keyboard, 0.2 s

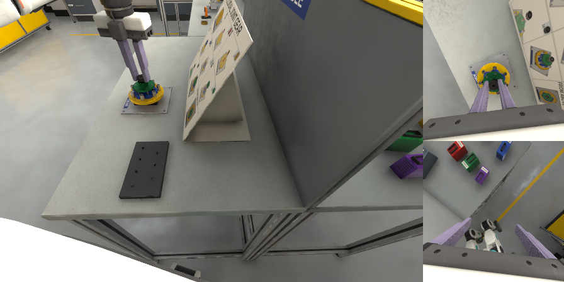R 391 156 63, 0 100 0, 57 0 -82, 128. L -221 295 521, 0 100 0, 98 0 -18, 26. Base. Head 15 49. Camera 386, 0 76 65, 100 0 0

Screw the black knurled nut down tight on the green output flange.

L> a1 z10
